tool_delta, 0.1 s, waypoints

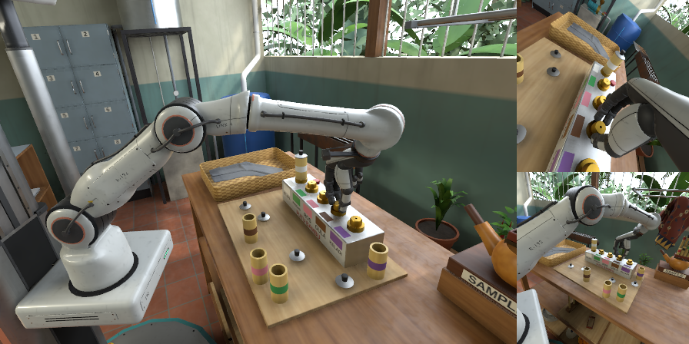R 204 431 696, 0 100 0, -14 0 99, 25, tips 21 42 177, 34 88 179, 9 89 178, -14 57 94, -30 55 84. Base. Camera 568, -3 42 91, 100 7 0

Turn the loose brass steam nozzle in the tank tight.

R499500500500500501483t501512496i499496498m500494498r500500497l501501497 B500500500
